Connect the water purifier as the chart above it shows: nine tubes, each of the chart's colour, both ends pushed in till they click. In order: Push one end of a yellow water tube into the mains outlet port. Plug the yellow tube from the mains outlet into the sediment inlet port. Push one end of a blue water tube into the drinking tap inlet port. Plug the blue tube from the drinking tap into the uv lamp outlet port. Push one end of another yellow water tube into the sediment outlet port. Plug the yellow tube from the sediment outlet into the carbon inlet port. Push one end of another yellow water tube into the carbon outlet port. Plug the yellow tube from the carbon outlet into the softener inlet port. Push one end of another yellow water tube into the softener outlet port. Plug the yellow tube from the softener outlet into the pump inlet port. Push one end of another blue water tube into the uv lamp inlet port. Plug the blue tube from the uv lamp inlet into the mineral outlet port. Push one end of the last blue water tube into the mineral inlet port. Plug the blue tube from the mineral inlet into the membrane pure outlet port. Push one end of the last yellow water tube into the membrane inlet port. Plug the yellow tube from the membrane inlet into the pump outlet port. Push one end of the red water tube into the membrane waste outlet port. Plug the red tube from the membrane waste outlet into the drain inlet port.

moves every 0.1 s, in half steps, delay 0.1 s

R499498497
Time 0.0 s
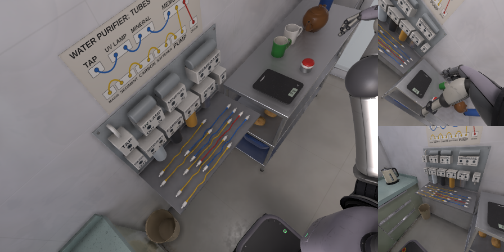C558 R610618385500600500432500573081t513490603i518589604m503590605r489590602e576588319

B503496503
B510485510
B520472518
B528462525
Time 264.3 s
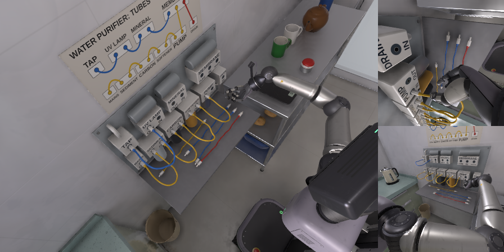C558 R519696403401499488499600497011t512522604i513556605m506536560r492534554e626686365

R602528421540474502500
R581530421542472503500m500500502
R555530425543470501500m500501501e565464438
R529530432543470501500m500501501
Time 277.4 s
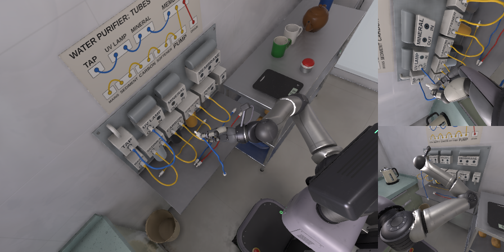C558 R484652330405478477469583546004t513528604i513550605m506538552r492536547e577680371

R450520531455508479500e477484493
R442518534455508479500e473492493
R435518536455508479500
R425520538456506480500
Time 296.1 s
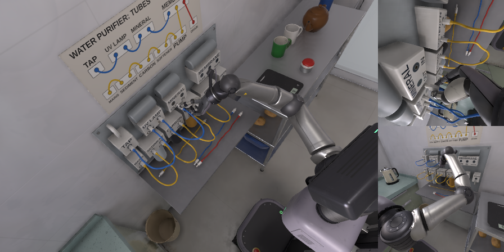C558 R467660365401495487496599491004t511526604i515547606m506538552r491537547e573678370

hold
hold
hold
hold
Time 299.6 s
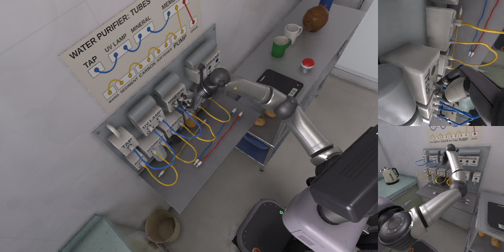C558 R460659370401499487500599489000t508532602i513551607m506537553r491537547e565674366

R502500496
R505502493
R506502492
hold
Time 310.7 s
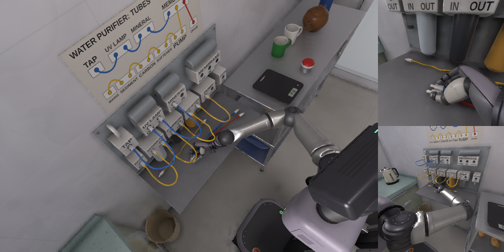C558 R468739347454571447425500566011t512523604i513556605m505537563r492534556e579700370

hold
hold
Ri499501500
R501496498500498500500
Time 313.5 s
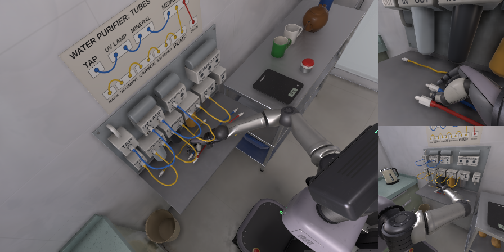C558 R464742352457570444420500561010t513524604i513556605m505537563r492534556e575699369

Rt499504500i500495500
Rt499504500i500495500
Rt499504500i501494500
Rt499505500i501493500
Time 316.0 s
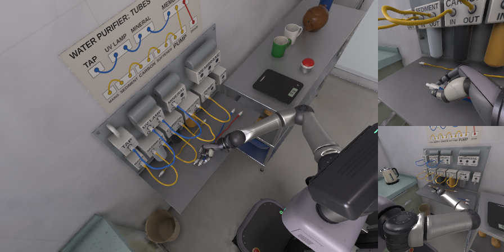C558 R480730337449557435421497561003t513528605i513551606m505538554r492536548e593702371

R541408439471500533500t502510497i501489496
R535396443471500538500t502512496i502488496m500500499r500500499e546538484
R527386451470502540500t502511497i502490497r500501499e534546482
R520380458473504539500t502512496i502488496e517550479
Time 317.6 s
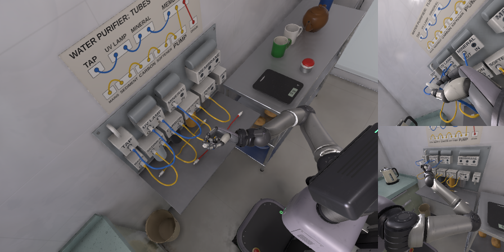C558 R490655325425482436437488577003t514528604i513551606m505538554r492536548e592699371

R508454506
hold
R501494498
hold
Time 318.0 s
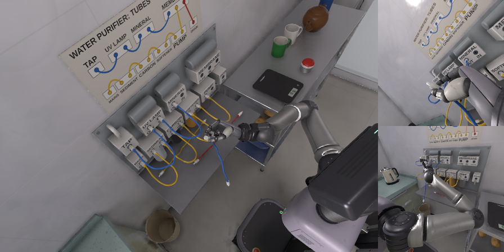C558 R491650326425480438438489578003t514528604i513551606m505537554r492536548e593695372

hold
hold
hold
hold
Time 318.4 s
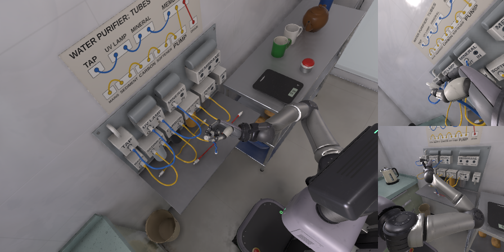C558 R491650326425480438438489578003t514528604i513551606m505537554r492536548e593695372

hold
hold
hold
hold
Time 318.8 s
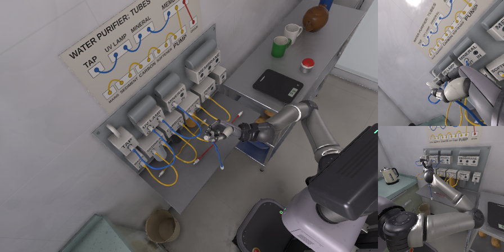C558 R491650326425480438438489578003t514528604i513551606m505537554r492536548e593695372

hold
R508498506488502493500e518482503
R517498516471504486500t500509498i501490497e528468501
R528498522460508481500i502489496m500500499e539458501
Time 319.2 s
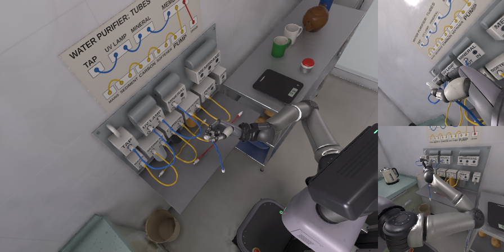C558 R492650327423479439439495579003t514528605i513551606m505537554r492536548e594693373

R531498524455508479500t501509497r500501499e547458502
R531498524455508479500t501510497e544458499
R530496526454508476500i501490497
R530496526454508476500e546458493
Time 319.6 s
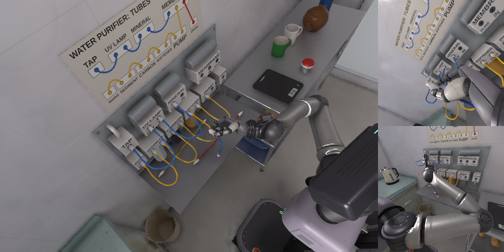C558 R497649332418474449443522579003t513528605i513550605m506537553r492536547e601686373

R530496526454508476500e544460493
R529496525455508479500e538468492
R525498528455508479500t502511496i502489496m500500499e538472492
R519502532455506479500t502510497i502490497e534476491
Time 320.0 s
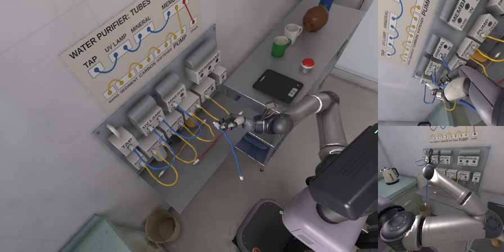C558 R502649337413473460451549572003t513528605i513550606m506537553r492537547e608681371

R512506538453506478500
R506508544453506478500t501510497
R497512549454508476500
R491514553455508477500
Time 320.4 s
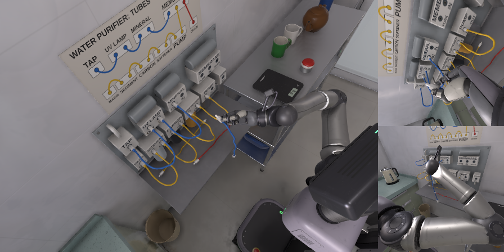C558 R503650344408475470461572558003t513529604i514551606m506537552r492537547e611678370

R488516556455508477500
R485518557455508479500
R481518557453508478500
R472520556453508478500
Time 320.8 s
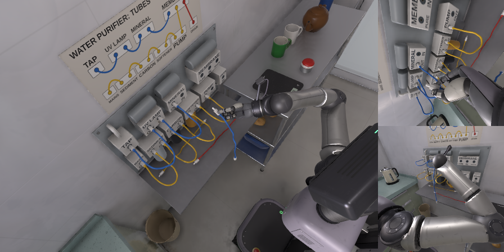C558 R501653354404480480474589538003t512529604i514551606m506537552r492537547e610678371

R462520555453508478500t504509497
R447520554455508477500
R433520550457506478500e426500510
R423518544460506481500e414498508
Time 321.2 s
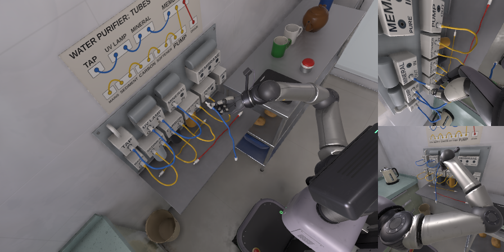C558 R493657364401488488487598515003t514529604i514551606m506537552r492537547e601677372

R419518542464506483500e414496503
R428514537469506485500e425494499
R441510532477506488500e434494496
R451504529482504492500t501511497i501487496
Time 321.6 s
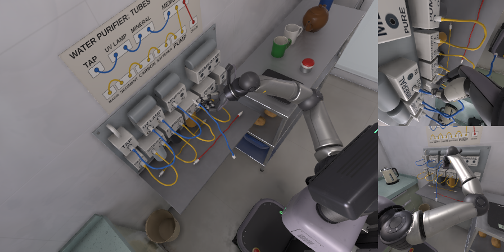C558 R481660370400496492496600496003t514529604i514551606m506537552r492537547e588676372

R461500527487504495500t501509497i501489496
R473500519491502496500
R485498509
hold
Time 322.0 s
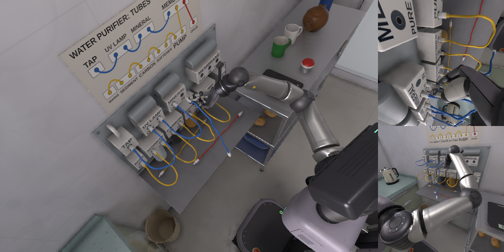C558 R476660374400498494499599490003t514528604i513550606m506537552r492537547e582675371

hold
hold
hold
hold
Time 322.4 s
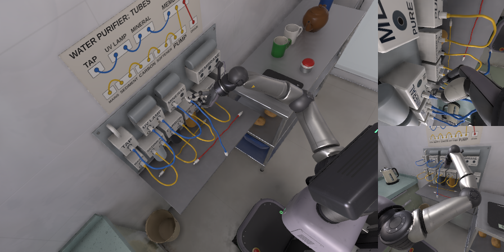C558 R475660374400498494499599490003t514528604i513550606m506537552r492537547e582675371

hold
R501496498
hold
hold
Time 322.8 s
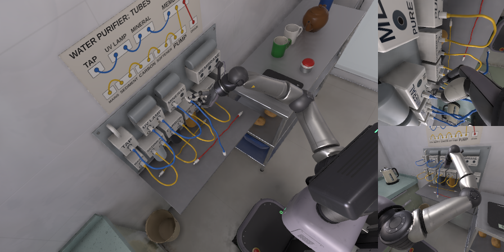C558 R476660374400498494499599490003t514528604i513550606m506537552r492537547e582675371

hold
hold
hold
hold
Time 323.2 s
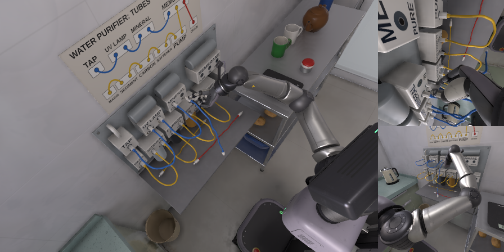C558 R476660374400498494499599490003t514528604i513550606m506537552r492537547e582675371

hold
hold
hold
hold
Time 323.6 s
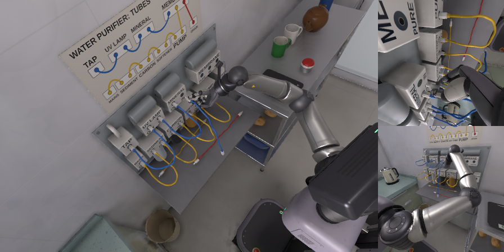C558 R476660374400498494499599490003t514528604i513550606m506537552r492537547e582675371

hold
hold
hold
hold
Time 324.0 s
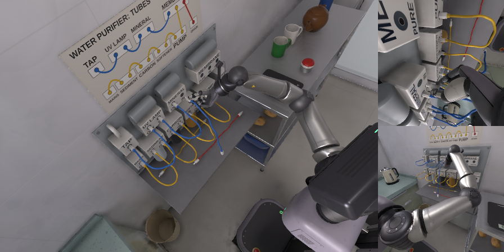C558 R476660374400498494499599490003t514528604i513550606m506537552r492537547e582675371

hold
hold
hold
hold
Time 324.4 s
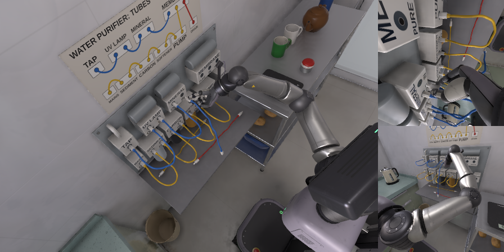C558 R476660374400498494499599490003t514528604i513550606m506537552r492537547e582675371

R492498503
R485498509
R481498514
R481498514
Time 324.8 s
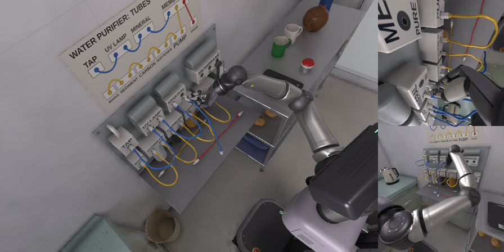C558 R474660376400498494499599490003t514528604i513550606m506537552r492537547e580675371

R486498512
R491498507500498500500
R494498504
R497498503498498499500
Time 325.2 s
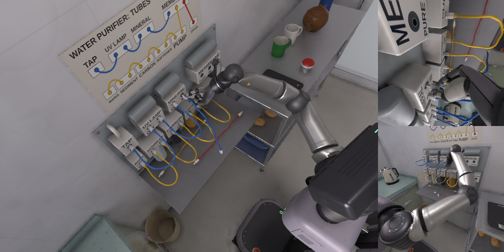C558 R472660378400498493499599490003t513528604i513550606m506537552r492537547e578674371

hold
R497498501t503512497i502488496
Rt504514496i503486495
Rt504515495i503484494
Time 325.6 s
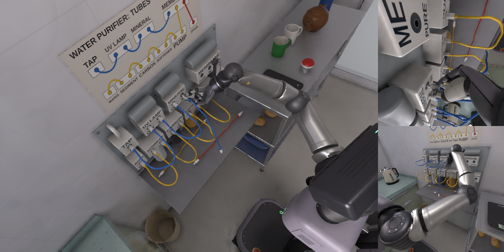C558 R472660378400499493499599489002t513529604i513550606m506537552r492537547e578674370

Rt504517494i503482493
Rt504518493i502480491
Rt501519492i502479491
hold
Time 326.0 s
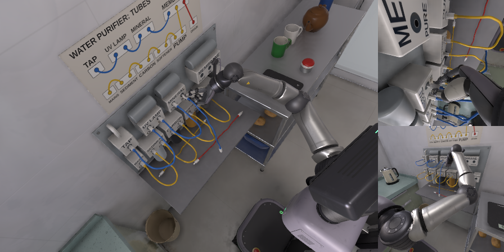C558 R472660378400499493500599489001t513530604i518550606m506537552r492537547e578674370

hold
hold
hold
hold
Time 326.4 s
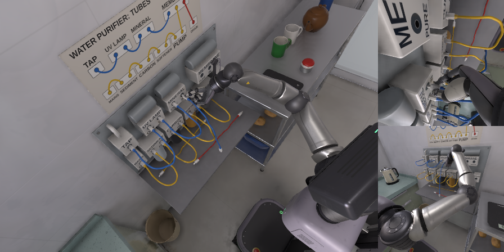C558 R472660378400499493500599489001t511530604i516550606m506537552r492537547e577674370

hold
hold
hold
hold
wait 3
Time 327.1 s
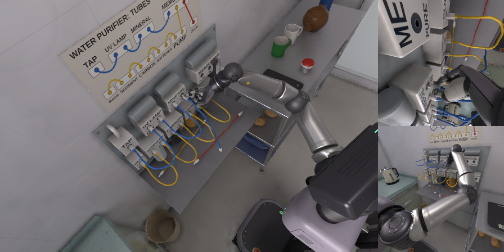C558 R472660378400499493500599489001t511530604i516550606m506537552r492537547e577674370

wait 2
R496496498
R496494498
R493492501
R492492503
hold
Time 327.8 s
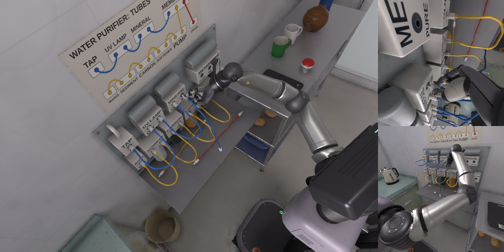C558 R472659378400499493500599488001t511531604i515551606m506537552r492537547e577674370

R492494503
hold
hold
hold
